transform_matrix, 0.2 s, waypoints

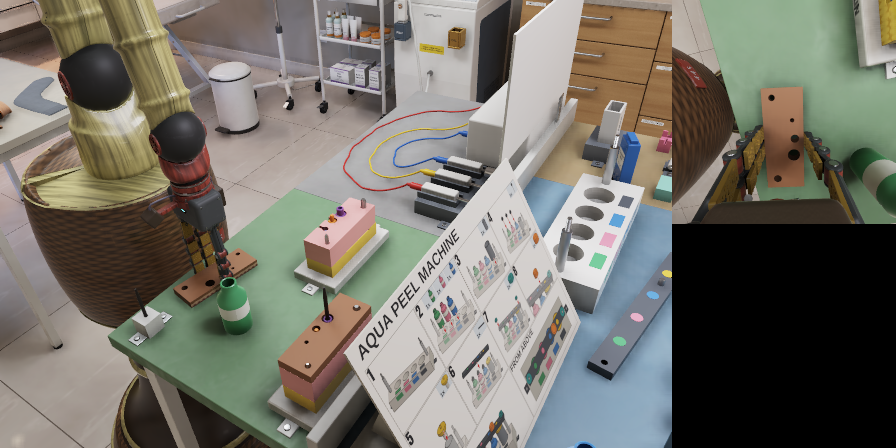R 291 -180 903, 0 1 -100, 86 -51 -1, 55. Base. Camera 743 -865 1569, -24 77 -60, 97 24 -7
matrix: 0.508 0.861 -0.002 0.291 0.861 -0.508 0.007 -0.180 0.005 -0.005 -1.000 0.903; gripper: 0.055
base: 0.000 0.000 0.000

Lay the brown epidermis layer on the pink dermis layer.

matrix: 0.568 0.823 -0.002 0.292 0.823 -0.568 0.007 -0.179 0.005 -0.006 -1.000 0.923; gripper: 0.045
